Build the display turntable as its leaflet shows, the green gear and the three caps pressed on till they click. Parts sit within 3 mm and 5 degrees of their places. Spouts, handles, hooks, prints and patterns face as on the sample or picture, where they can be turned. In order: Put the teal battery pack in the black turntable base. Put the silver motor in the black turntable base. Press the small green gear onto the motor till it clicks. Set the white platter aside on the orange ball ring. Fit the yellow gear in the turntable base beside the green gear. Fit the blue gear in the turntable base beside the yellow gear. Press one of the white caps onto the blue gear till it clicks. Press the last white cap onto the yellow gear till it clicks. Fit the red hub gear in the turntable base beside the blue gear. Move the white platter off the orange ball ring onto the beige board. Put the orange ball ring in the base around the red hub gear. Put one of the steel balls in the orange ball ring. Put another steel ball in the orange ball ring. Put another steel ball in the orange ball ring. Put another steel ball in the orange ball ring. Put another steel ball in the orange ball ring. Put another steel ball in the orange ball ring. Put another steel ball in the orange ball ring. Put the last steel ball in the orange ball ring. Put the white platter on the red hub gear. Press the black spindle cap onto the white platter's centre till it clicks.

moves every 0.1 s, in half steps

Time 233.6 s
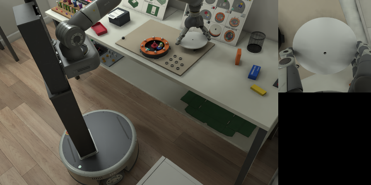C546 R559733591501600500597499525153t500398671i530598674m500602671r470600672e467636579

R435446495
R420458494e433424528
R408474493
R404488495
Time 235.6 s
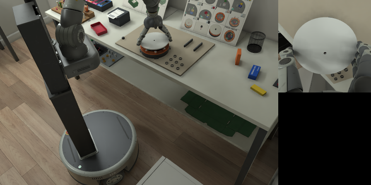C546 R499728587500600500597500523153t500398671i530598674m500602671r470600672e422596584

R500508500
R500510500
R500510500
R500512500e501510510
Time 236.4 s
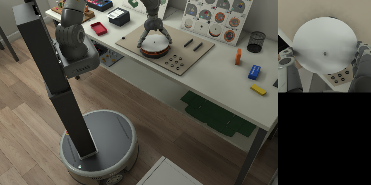C546 R499732587500600500597500523153t500398671i530598674m500602671r470600672e424599586

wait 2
Rt500506503i500498501m500495502r500498501
Rt500501500i500500501m500499500r500500501
Rt500498499i500502499m500502499r500502499
Rt500497498i500502498m500503498r500503498
R500500500t500496498i500503497m500504497r500504497
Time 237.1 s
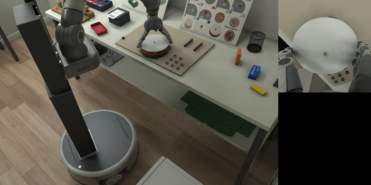C546 R499732587500600500597500523153t500396669i530600673m500605670r470602671e424599586

Rt500492494i500509493m500507495r500508494
Rt500492493i500510492m500506495r500507494
Ri500508494m500503497
hold
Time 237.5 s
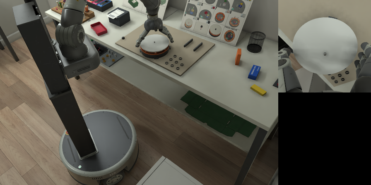C546 R499732587500600500597500523153t500389663i530609665m500610665r470609665e424599586

Rt500498499
R500496500
R500488500
R499476499
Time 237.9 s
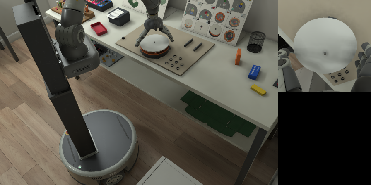C546 R499731587500600500597500523153t500387663i530610665m500610665r470610665e423598586

R499462499
R500460500
R500470500
R500484500
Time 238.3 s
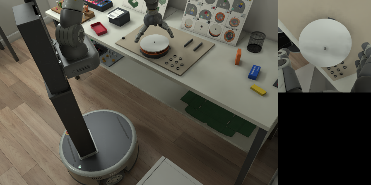C546 R499723587500600500597500523153t500387663i530610665m500610665r470610665e420594583

R500494500
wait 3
Rt500501501m500499501r500501500
Rt500506504i500505498m500494504r500504499
Rt500513509i500509496m500488509r500510495
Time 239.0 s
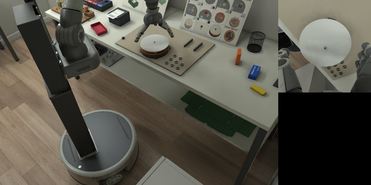C546 R499723587500600500597500523153t500389664i530611665m500609666r470611664e420594582

Rt500517511i500509496m500483511r500512494
Rt500515510i500510494m500485510r500507496
Rm500490506r500503498
Rr500501499
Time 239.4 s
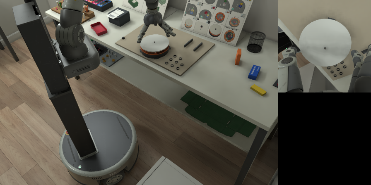C546 R499723587500600500597500523153t500404674i530624657m500592677r470621661e420594582

Rr500503497
Rt500502501r500503497
R499500501t500510500m500491500r500505496
R494500506t500513500m500488500
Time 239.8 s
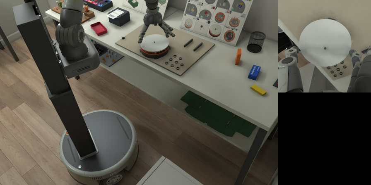C546 R499723587500600500597500523153t500409676i530625657m500589679r470619662e420594582

R484500512m500489500
R473500518t500509499m500490499
R464498523t500508500m500489500
R457498530t500508500m500489500
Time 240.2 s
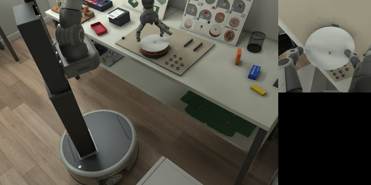C546 R492723592500600500597500523125t500423676i530625657m500571678r470623659e416593582

R452500534500500497500t500507500m500489500e457494507
R450502537t500507500m500489500
R450500537t500507500m500489500
R451500536t500507500m500489500
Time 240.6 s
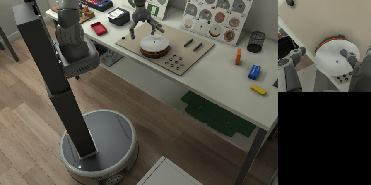C546 R481723600501600500597499523104t500431676i530625657m500558678r470623659e406591583

R452498534t500508500m500488500
R451500536500498500500t500509500m500488498
R450500534t500509499m500488492
R451500536t500509499m500488486e459500503
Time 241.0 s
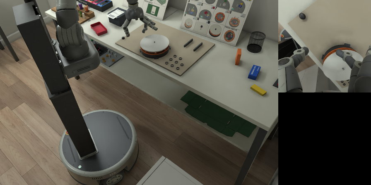C546 R470723607502600500597498524080t500440676i530625657m500543674r470623659e398590583

R451500536501500499500t500509499m500488484
R450502537t500509500m500489489
R450506534t500511495m500489495
R451514536t500512490m500490499
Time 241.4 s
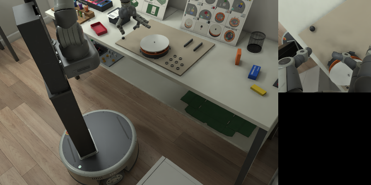C546 R459724615503600501597497523054t500451674i530625657m500529660r470623659e390590583

R451528536t500512486m500495499
R451542536t500513486m500495500
R455548531501500499500t500511491m500496500
R463548527t500508495
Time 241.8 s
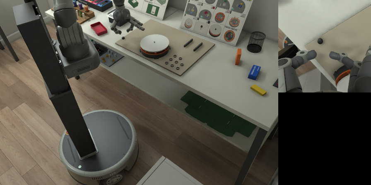C546 R450732622503600500597497523035t500465659i530625657m500523660r470623659e384594588

R470538520t500506499
R481524512t500505500
R490512507t500507501
R496506501t500503500i500499501m500498499r500501499e494506506
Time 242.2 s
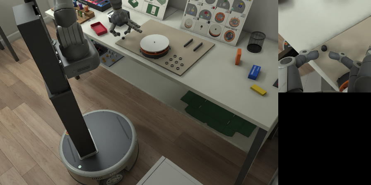C546 R445738625503600501597497523026t500472658i530625657m500521660r470623659e383598591

Rt500503499i500497503m500495498r500499501
Rt500500499i500499500m500499500r500502498
Rt500502499i500499501m500497499r500501499
Rt500502501i500502498m500503501r500503497
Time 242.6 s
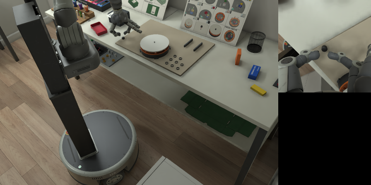C546 R445738625503600501597497523021t500475657i530624658m500518659r470622660e382598591

hold
R501508501r500504496
R503518500i500502498
R503522500
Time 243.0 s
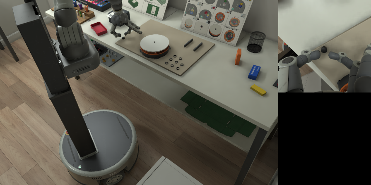C546 R445741625503600501597497523022t500476658i530622660m500521660r470622660e383599593

R500522500i500504496r500505496
R500516500r500503497
R500510500r500503497
Rr500501499
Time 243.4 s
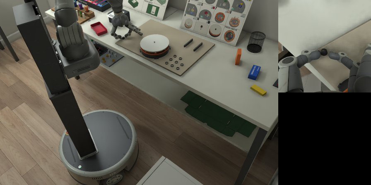C546 R445744625503600501597497523022t500476658i530622659m500521660r470625657e384601595

Ri500504496
hold
Ri500503497
Rt500504500m500496500
Rt500505500m500495500
Rt500505500i500503497
Rt500504500m500495500
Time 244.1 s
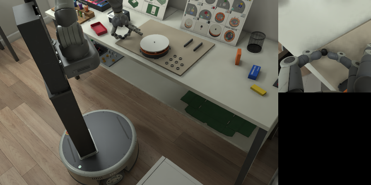C546 R445744625503600501597497523015t500480658i530621660m500518660r470625656e384601595

Rt500503500m500495500
Rt500500499m500497499r500499501
Rt500502497i500501499m500494496r500494505
Rt500504496i500497503m500491494r500493506
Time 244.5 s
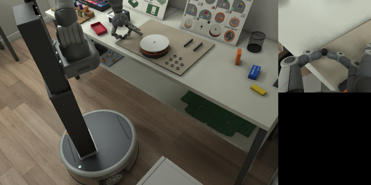C546 R445744625503600501597497523013t500480658i530620661m500516660r470624658e384601595

R500498500i500493505r500493506
R500492500t500507497i500492506m500490496r500492506
R503482497i500492505r500492506
R513464490i500492505r500492506
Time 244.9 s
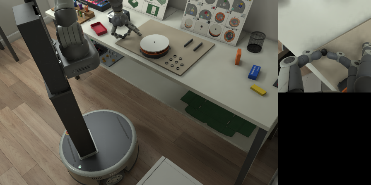C546 R445742625503600501597497523013t500480658i530612667m500516660r470614665e384600594

R525448482i500492505m500490495r500492505
R542438469499500499500i500492505r500492505
R559438458500500497500i500492504m500490494r500492505
R571448450r500492504e529474472
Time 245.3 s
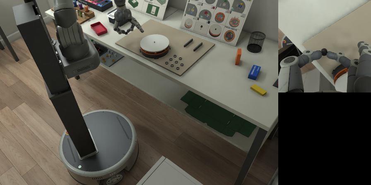C546 R454729619505600501597495523013t500480658i530602673m500516661r470605671e387592586

R578464443
R581482443499500499500i500495502r500496502
R582492441500500497500r500495502
R582498441500500497500
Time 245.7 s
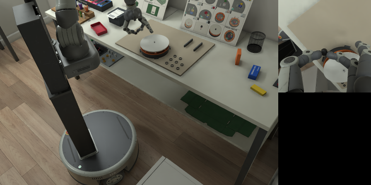C546 R472724606505600502597494523013t500480659i530596675m500516660r470598675e397590583

R582500441500500497500
R581500443499500496500e552510503
R576502444e551512501
R566506451500500497500e551512499
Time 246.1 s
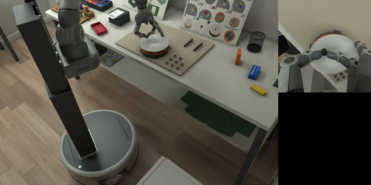C546 R488724595507600502597493524013t500480659i530595676m500516660r470595676e410591583

R555508459e544510497
R539508471500502497500e530508499
R523506484e518506499
R510502493e508502500
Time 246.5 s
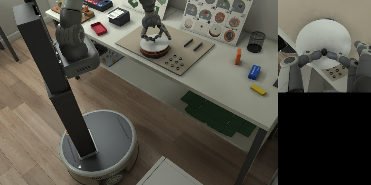C546 R499726587508600502597492523013t500480659i530595676m500516660r470595676e418593582

R503500497e501500501
Re499500501
hold
hold
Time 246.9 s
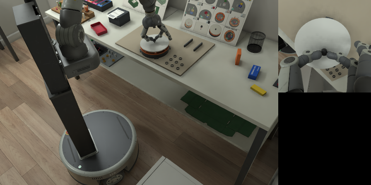C546 R499726587508600502597492523013t500480659i530595676m500516660r470595676e418593582

R500502500
R500504500
R500508500
R500510500
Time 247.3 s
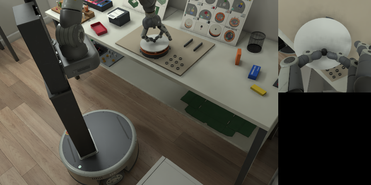C546 R499727587508600502597491523013t500480659i530595676m500516660r470595676e418594583

R499510499
R499510499
R500508500
hold
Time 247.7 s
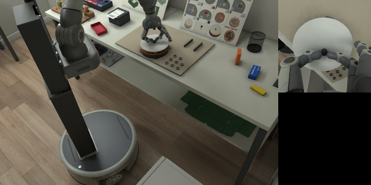C546 R499729587508600502597491523013t500480658i530595676m500516660r470595676e419595583

hold
R500508500t500510495i500503499m500484491r500503499
R500514500t500515491m500476485
R500518500i500501500m500476484r500501500
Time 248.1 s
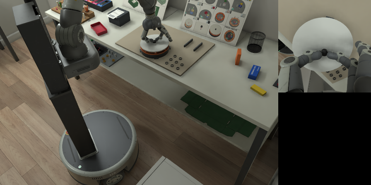C546 R499729587508600502597491523013t500481658i530597675m500516660r470597675e420595583

R499524499i500498501m500475484r500498501
R499528499t500513493m500477486
R500528500t500511496i500500499m500480490r500500499
R500528500t500508498i500503498m500483493r500503498
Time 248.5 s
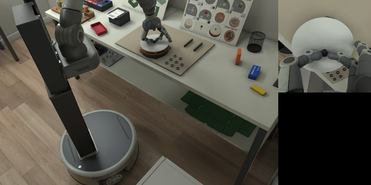C546 R499730587509600502597491523013t500481655i530596676m500517659r470596676e420595584

R500526500t500506499i500507497m500487495r500507497
R500518500t500504501i500509496m500490498r500509496
R500508500t500502502i500511494m500493500r500510494
R500498500i500510494r500510494
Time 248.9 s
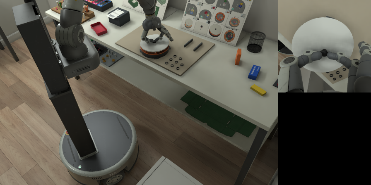C546 R499730587509600502597491523013t500481656i530605671m500517659r470605672e420595583

R499492499i500509494m500494499r500509494
R499492499i500507495r500507495
Rt500503499m500494497r500505497
Ri500503498r500503498
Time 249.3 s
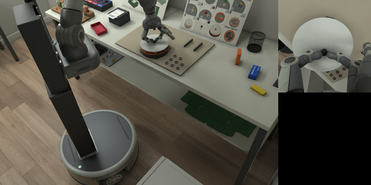C546 R499729587508600502597491523012t500481658i530615665m500516661r470616664e420595583

hold
Rt500502498m500496497
Rt500501499i500499500m500498499
R500498500499500499500t500499500i500499501m500501500
R500498500496500498500t500497500m500502500
Rt500496500m500504500
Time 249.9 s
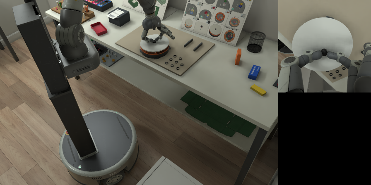C546 R499729587509600501597491523012t500481658i530615664m500516661r470616664e419595584

R499498499494500500500t500496500m500504500
Rt500496500
R497496500496498498500t500496500
R497496500497500500500t500495500m500501500
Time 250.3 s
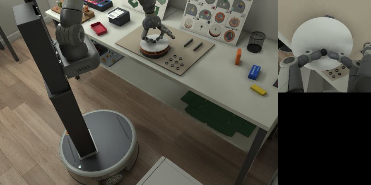C546 R500729587510599497597491524018t500479658i530615665m500520661r470616664e418596586

R496496498497500500500
Rt500495500
Rt500499500i500502498r500503498
Rt500501500i500506495r500506496
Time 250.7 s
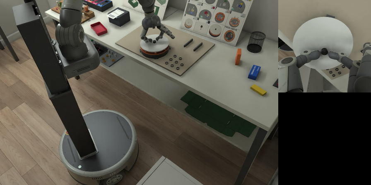C546 R499729587510599496597491524023t500475658i530615665m500521661r470616664e417596586

Rt500502500i500507494m500500499r500507495
Rt500502500i500507494r500505496
R500494500i500505496r500503497
R500488500e493498501
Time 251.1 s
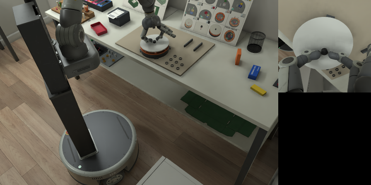C546 R499729587510599496597491524021t500477658i530622659m500521660r470623659e417596586

R500472500r500502498e486492497
R500454500r500504496
R500436500
R501422499
